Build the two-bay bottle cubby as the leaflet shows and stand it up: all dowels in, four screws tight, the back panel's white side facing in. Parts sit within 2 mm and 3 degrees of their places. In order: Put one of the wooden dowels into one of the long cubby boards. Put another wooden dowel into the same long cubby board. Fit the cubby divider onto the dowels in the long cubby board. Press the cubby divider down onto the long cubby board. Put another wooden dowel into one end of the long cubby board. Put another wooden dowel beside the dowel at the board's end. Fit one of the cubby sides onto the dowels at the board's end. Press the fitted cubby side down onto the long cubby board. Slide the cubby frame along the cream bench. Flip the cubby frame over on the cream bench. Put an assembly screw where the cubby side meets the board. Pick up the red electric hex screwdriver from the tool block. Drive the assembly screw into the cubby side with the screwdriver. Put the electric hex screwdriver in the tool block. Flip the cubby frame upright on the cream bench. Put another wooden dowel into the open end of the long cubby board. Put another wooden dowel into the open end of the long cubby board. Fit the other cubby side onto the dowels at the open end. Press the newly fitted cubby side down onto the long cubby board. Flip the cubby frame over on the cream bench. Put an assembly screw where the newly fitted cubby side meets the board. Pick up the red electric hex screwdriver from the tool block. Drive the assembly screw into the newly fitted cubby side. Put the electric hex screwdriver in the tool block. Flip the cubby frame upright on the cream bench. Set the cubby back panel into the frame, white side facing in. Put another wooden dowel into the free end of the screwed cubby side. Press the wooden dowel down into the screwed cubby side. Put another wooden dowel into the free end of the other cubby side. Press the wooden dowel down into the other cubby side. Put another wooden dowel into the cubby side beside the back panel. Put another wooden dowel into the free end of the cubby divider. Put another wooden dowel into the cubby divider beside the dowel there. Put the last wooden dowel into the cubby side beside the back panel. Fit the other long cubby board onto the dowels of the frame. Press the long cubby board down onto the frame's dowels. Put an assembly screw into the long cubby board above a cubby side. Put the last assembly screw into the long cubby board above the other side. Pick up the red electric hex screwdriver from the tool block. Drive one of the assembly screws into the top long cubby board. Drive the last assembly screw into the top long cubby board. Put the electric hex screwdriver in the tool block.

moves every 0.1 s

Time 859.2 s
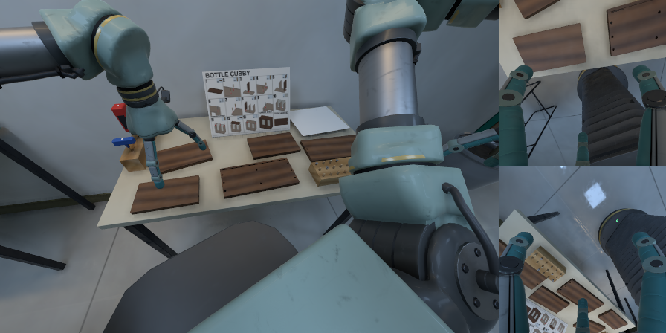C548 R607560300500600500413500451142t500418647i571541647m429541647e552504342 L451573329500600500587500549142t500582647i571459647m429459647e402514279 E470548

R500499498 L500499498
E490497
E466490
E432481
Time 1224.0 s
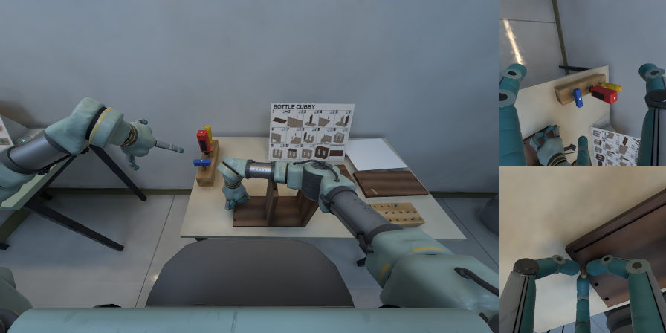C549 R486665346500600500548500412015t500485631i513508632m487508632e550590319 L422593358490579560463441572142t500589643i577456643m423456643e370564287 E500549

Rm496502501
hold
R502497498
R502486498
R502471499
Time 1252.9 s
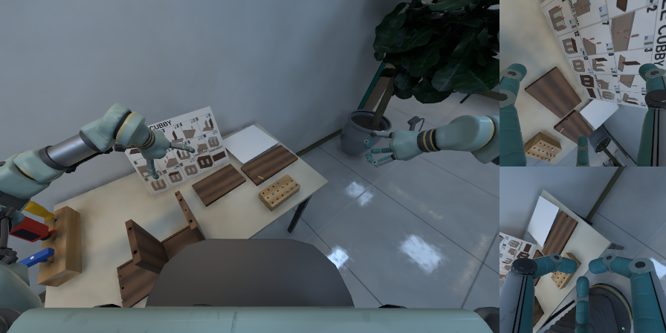C549 R607602360466576556547565441019t500482633i515509632m484509632e643558258 L428607363495588547434461564142t500589643i577456643m423456643e374568293 E500549

L524550511486468480500e525513526
L527552510485464480500e528515527
L528555508485461482500e530515527
L528556506484459484500e532515527
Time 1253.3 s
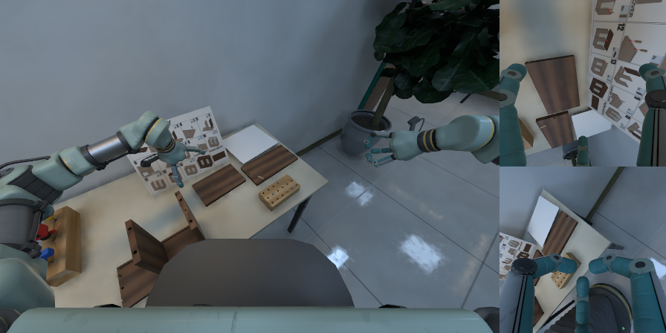C549 R607602360466576556547565441019t500482633i515509632m484509632e643558258 L436624366499595531408487538142t500589643i577456643m423456643e382572301 E500549

L527555504485458486500e534515526
L526553503485457488500e534514524
L525550501486458490500e534514522
L523547500488459493500e534512521
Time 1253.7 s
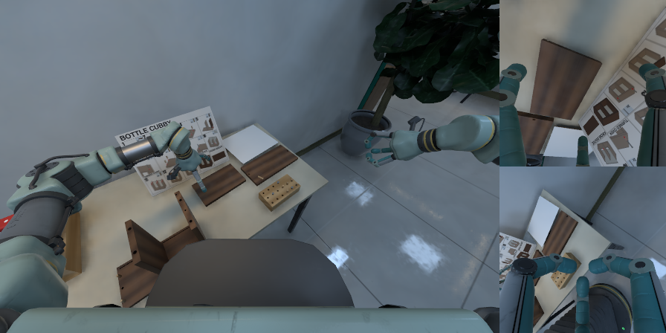C549 R607601360466576556547565441019t500482633i515509632m484509632e643558258 L445642366501599514400502493142t500589643i577456643m423456643e392576308 E500549

L521543499489461495500e532511518
L518538499491464497500e530510516
L515532499493467498500e528510514
L512527499494472499500e524508511
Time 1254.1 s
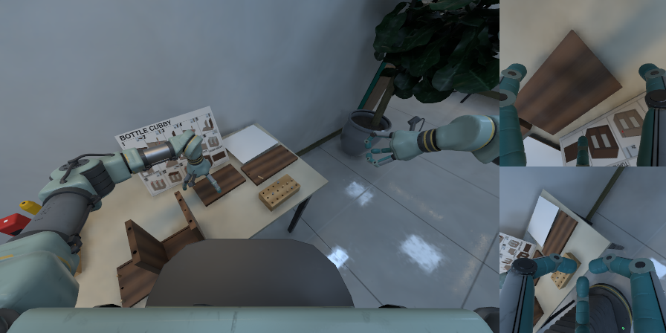C549 R607602360466576556547565441019t500482633i515509632m484509632e643558258 L450654366500600504411502455142t500589643i577456643m423456643e401580313 E500549

L509521499495477500500e520506508
L507515499497483500500e516504507
L504509499498488500500
hold
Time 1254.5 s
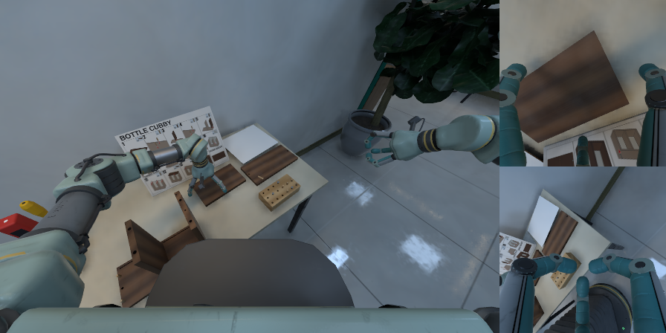C549 R607601360466576556547565441019t500482633i515509632m484509632e643558258 L453659366500600500421500439142t500589643i577456643m423456643e406581315 E500549

hold
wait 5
L498499499
hold
hold
